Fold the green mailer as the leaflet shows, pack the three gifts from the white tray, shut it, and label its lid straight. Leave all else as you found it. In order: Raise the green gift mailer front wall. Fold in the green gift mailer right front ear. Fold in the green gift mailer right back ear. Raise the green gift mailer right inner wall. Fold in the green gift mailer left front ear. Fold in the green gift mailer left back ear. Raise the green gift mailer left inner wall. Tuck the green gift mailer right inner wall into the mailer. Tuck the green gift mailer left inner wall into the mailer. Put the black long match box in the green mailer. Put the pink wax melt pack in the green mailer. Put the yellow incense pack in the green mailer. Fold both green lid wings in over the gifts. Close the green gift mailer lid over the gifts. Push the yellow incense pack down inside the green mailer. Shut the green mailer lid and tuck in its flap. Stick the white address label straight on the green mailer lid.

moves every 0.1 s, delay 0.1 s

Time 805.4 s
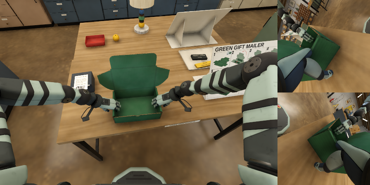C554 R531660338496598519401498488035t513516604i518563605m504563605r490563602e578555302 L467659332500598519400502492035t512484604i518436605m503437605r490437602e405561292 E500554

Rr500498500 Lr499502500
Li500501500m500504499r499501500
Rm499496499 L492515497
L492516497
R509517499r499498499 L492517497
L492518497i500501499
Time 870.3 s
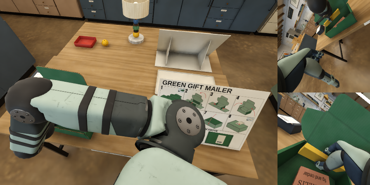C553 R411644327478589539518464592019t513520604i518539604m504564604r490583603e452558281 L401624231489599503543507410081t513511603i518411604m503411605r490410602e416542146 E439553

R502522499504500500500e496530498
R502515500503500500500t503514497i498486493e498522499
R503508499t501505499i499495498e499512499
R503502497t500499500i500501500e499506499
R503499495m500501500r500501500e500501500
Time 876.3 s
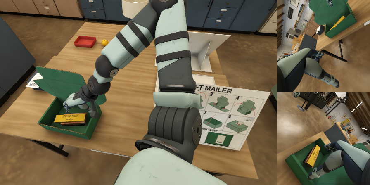C553 R442621312489599499401489498081t513490603i518589604m504590605r490590602e524534340 L401624231489599503543507410081t513511603i518411604m503411605r490410602e415543146 E439553

hold
hold
R501500499500500500500
hold
R501499500
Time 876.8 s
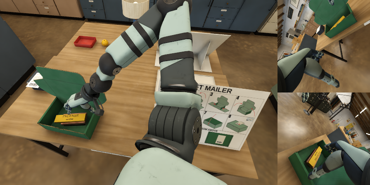C553 R443621311489599499401489494081t513490603i518589604m504590605r490590602e525535340 L401624231489599503543507410081t513511603i518411604m503411605r490410602e415543146 E439553

R501499500
B501502497
B502507490
B504514481
B506519473
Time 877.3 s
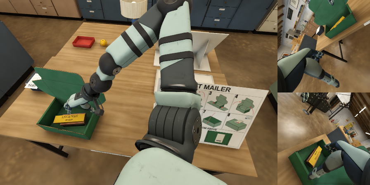C553 R443621311489599499401489494081t513490603i518589604m504590605r490590602e524535339 L400624231489599502543507410081t513511603i518411604m503411605r490410602e415543145 E439553

B508524466
B509529458
B511534451
B513539445
B515543438
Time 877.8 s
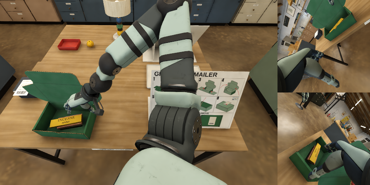C553 R443621311489599499401489494081t513490603i518589604m504590605r490590602e524535340 L400624231489599502543507410081t513511603i518411604m503411605r490410602e415543146 E439553

B517546433
B518550428
B519553424
B520554421
B521556419
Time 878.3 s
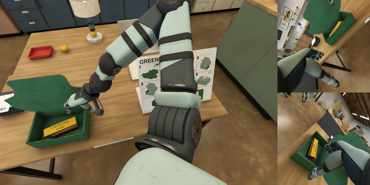C553 R443621312489599499401489494081t513490603i518589604m504590605r490590602e525535340 L400624231489599503543507410081t513511603i518411604m503411605r490410602e415543147 E439553

B521558417
B521558416
B522559414
B522558415
B522558416
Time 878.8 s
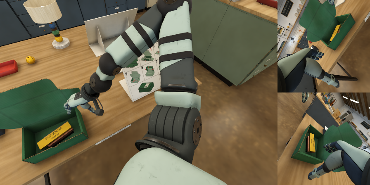C553 R443621311489599499401489494081t513490603i518589604m504590605r490590602e523535343 L400624231489599503543507410081t513511603i518411604m503411605r490410602e420543146 E439553

B521555420
B520554422
B518551426
B517548430
B515544436
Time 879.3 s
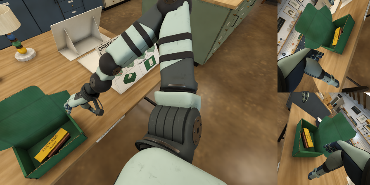C553 R443621311489599499401489494081t513490603i518589604m504590605r490590602e524535343 L401624231489599503543507410081t513511603i518411604m503411605r490410602e419543146 E439553

B514540443
B512536448
B511532454
B509526462
B507521469
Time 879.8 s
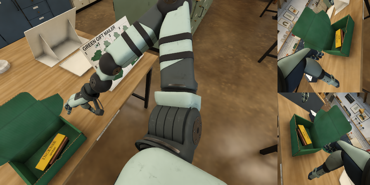C553 R443621311489599499401489494081t513490603i518589604m504590605r490590602e525535342 L401624231489599503543507410081t513511603i518411604m503411605r490410602e418543146 E439553

B505516477
B503510486
B501505494
hold
hold
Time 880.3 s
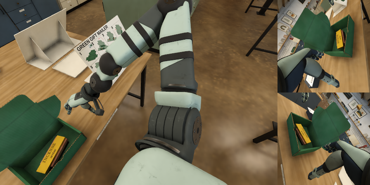C553 R443621311489599499401489494081t513490603i518589604m504590605r490590602e526535340 L401624231489599503543507410081t513511603i518411604m503411605r490410602e416543146 E439553

hold
hold
hold
E506500
E526500
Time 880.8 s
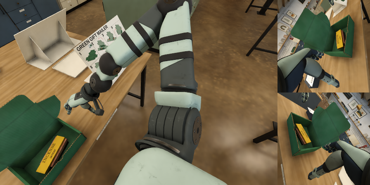C553 R443621312489599499401489494081t513490603i518589604m504590605r490590602e526535340 L401624232489599503542507410081t513511603i518411604m503411605r490410602e415543147 E439553

E557500
E592499
E621499
E639499
E644499
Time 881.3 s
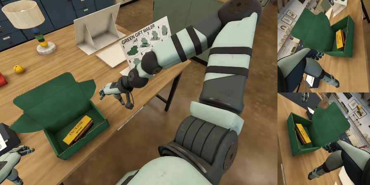C553 R488621329490599504409489540081t513490603i518589604m504590605r490590602e574535317 L414624277492599507497507400081t513511603i518411604m503411605r490410602e388543195 E466553

E636499
E614499
E582499
hold
hold
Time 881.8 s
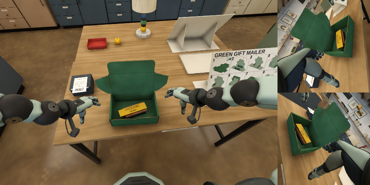C553 R545621320494599509445489583081t513490603i518589604m504590605r490590602e611535264 L455624317497599511443507418081t513511603i518411604m503411605r490410602e388543261 E499553

hold
hold
hold
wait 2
R499497503502493498500 L501497503502508501500
R497494508503485497500 L501494507504515502500
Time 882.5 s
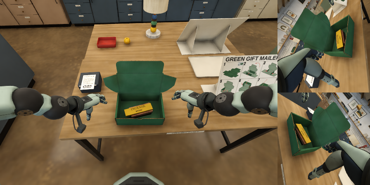C553 R547621320495599510443489582081t513490603i518589604m504590605r490590602e612535261 L457624319497599512438507422081t513511603i518411604m503411605r490410602e389543264 E500553

R496493510504482497500 L501494508504518503500
R497492510504482497500 L501494508504519503500
R497492510505482497500 L501494509505519502500
R497493510505482497500 L501493509505519501500
R497493509505483498500 L501494508505518501500
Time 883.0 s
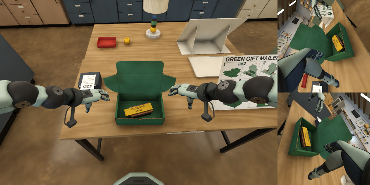C553 R545617326496599516419487558081t513490603i518589604m504590605r490590602e612536262 L458621324498598521415509448081t513511603i518411604m503411605r490410602e387545262 E500553

R497493509505482498500 L501494508505518501500
R497493510505482498500 L501494508505519501500
R498493510505482498500 L501493509505519500500
R498493510505482499500 L500493509506518500500
R497493510506482500500 L500493509506518499500
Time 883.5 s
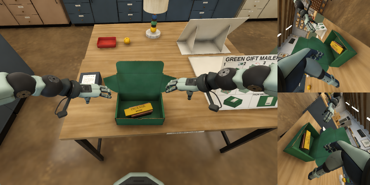C553 R544614332493597524405486527081t513490603i518589604m504590605r490590602e609535266 L458618329506595529403512481081t513511603i518411604m503411605r490410602e388545264 E500553

R497493509506483500500 L500494508505519499500
R498493509505483500500 L501494508505519499500
R498493510505482500500 L501494509505518499500
R497494511506482501500 L500494509505518498500
R497494510506482502500 L500493509505518498500
